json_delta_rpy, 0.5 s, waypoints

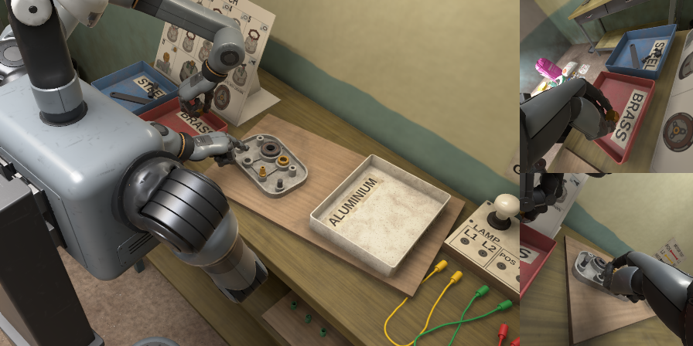R 424 36 54, 33 -17 -93, 83 -41 37, 0, tips 36 77 95, 29 107 123, 6 40 65, -13 37 59. L 499 204 84, 15 0 -99, 74 -66 12, 12, tips 17 -29 123, 25 -64 125, 6 -53 125, -14 -43 57. Camera -230 -613 969, 54 44 -72, 65 -76 2

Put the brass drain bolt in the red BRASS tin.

{"right": {"position": {"x": -0.2, "y": 0.3, "z": -1.1}, "rotation": {"roll": 0.1, "pitch": 0.0, "yaw": 0.1}, "thumb": {"thumb_x": -0.1, "thumb_y": -0.2, "thumb_z": 0.1}, "index": {"index_x": 0.6, "index_y": 4.2, "index_z": -2.8}, "middle": {"middle_x": 0.0, "middle_y": 0.1, "middle_z": 0.0}, "ring": {"ring_x": 0.2, "ring_y": 0.0, "ring_z": -0.1}}, "left": {"position": {"x": -0.1, "y": 0.4, "z": -22.7}, "rotation": {"roll": 8.4, "pitch": 0.7, "yaw": -45.0}, "grip": 0.00, "thumb": {"thumb_x": 2.2, "thumb_y": -14.8, "thumb_z": -4.0}, "index": {"index_x": -1.0, "index_y": 11.7, "index_z": -3.7}, "middle": {"middle_x": 0.0, "middle_y": 2.8, "middle_z": -1.5}, "ring": {"ring_x": 0.2, "ring_y": 0.8, "ring_z": -0.2}}}
